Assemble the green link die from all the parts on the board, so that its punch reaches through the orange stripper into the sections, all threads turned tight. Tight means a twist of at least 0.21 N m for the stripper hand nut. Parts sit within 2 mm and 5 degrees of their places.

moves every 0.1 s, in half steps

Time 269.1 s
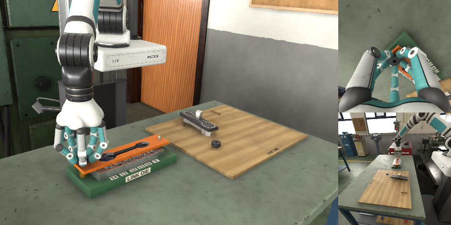C521 R454599409500600500590500544024t500480646i519493645m511515645r489517646l481494645e449479494

R499496502500604500500l512503494
R499496502500604500500i489505494r507488493
R499496502500604500500l512502494
R499496502500604500500
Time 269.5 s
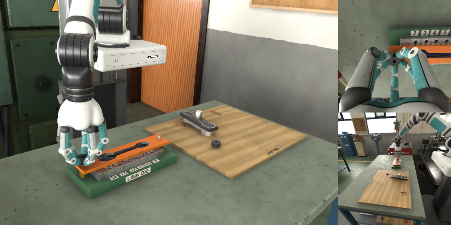C521 R454599409500600500594500467023t500480646i519493645m511515645r489516645l481495645e449479494

R498496504500604500500
R498496504500604500500
R498496504502604501500
R500496504502604501500
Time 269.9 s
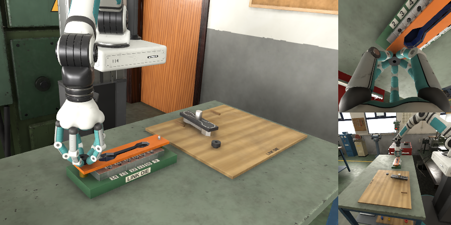C521 R454599409500600500543500410023t500480646i519493645m511515645r488517646l481494645e449479494

R500496504500604500500i489506494
R500496504500604500500
R500496504500604500500
R500496504500604500500
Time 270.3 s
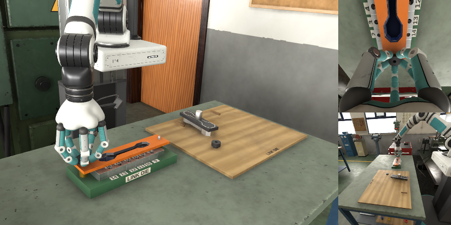C521 R454599409500600500465500406023t500480646i519494645m511515645r488516646l481494645e449479494

R500496504500604500500
R501496503500604500500
R501496503500604500500
R501496503500604500500
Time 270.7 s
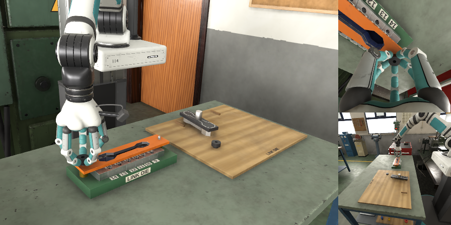C521 R454599409500600500409500459023t500480646i519494645m511515645r488516646l481494645e449479494

R501496503500604500500
R501496503500604500500
R501496503500604500500i489506494r506488493l512501494
R501496503500604500500
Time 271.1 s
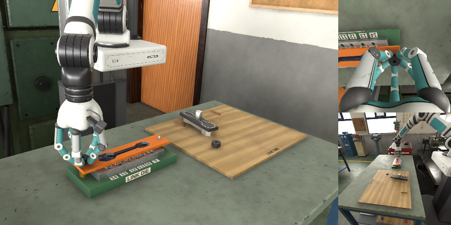C521 R454599409500600501407500536023t500480646i519494645m511515645r488516646l481494645e449480493

R501496503497604501500
R501496503499604502500
R501496503500604500500
R501496503500576500500
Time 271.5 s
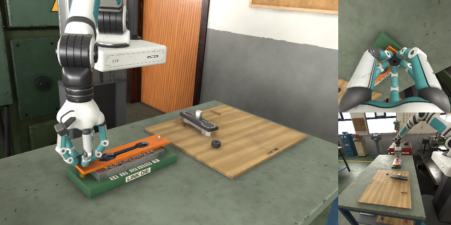C521 R454599409500600501461499592023t500480646i519494645m511515645r488516646l481494645e450480494

R501496503498534499500
hold
R501496503500500500500
hold
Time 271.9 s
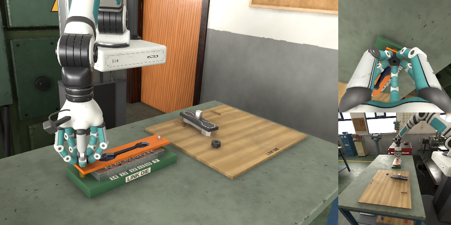C521 R454599409500600500475500597023t500480646i519494645m511515645r488516645l481494645e449479494

Rm493490494r506489494l511502495
Rt500504498i495503498m497495498r503495498l505501498
R499496502500498500500t500499500i500500501m500499500r500499500l501500500
R501496503500496500500i501500500m500501500r500501500l499500500
R501498503500492500500m500501499r500500499
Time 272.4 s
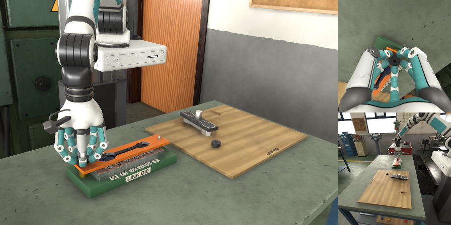C521 R454599409500600501473499596026t500478646i521493646m512517646r487517646l480494646e450479494

R499498502498466499500t500499500i501500499m500500499r499500499l499500499
R499498502498428499500i501499499m501501499r499501499l498499499
R499498502500406500500t500496500i503498500m503502500r498503500l496499500
R501498503500400500500i502499500l497499500
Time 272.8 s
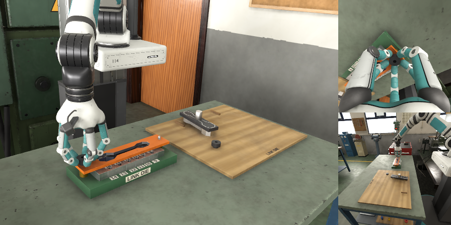C521 R454599409500600500433500574030t500477646i522493645m513519646r486518645l478493645e449479494

R500498504500398500500m502502500
R498498504500398500500t500498500i502500501m502502501r499502501l498499501
R499496502500398500500i503499501m502502501l498499501
R499498502500398500500r499502500l497499501
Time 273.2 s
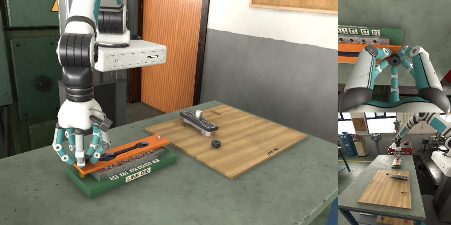C521 R454599409500600500400500505036t500473646i524492646m516521646r485521646l476492646e450479494

R499498502500398500500m501502501
R498498504500398500500t500499500m500501500r499501500
R501496503500398500500m500501500
R501496503500398500500
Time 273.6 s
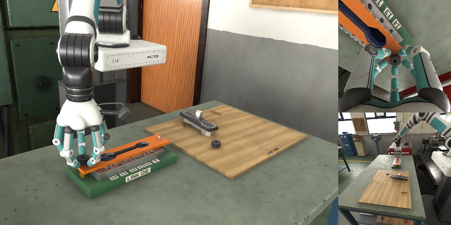C521 R454599409500600500425500434039t500472646i526491646m516522647r484522646l474491646e450479494

R499498502500398500500
R499498502500398500500
R499498502500398500500
R501498503500398500500
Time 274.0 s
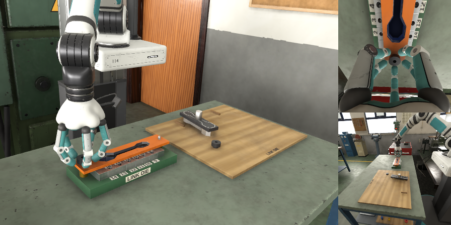C521 R454599409500600500494500400039t500472646i526491646m516522647r484522646l474491646e450479494

R500498504500398500500
R498498504500398500500
R499496502500398500500
R499496502500398500500
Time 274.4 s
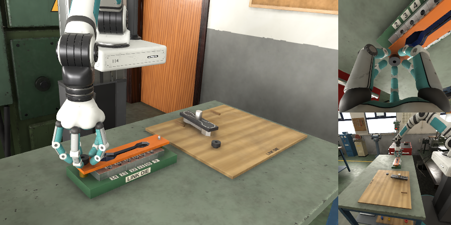C521 R454599409500600500566500425039t500472646i526491646m516522647r484522646l474491646e449479494

R501498503500398500500
R501498503500398500500
R501498503500398500500
R499498502500398500500
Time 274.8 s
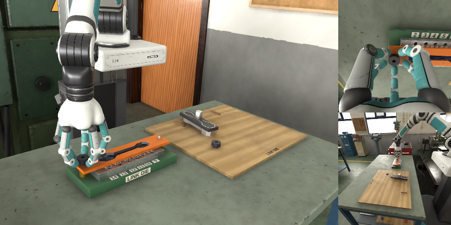C521 R455599409500600500600500493039t500472646i526491646m516522647r484522646l474491646e450479494

R499498502500398500500
R499498502500398500500
R498496504500398500500
R500496504500398500500
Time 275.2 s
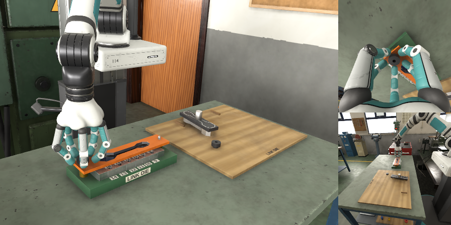C521 R454599409500600501576500565039t500472646i526491646m516522647r484522646l474491646e450479494

R501498503498400499500
R499498502498400499500
R499498502500428500500
R499498502500470500500
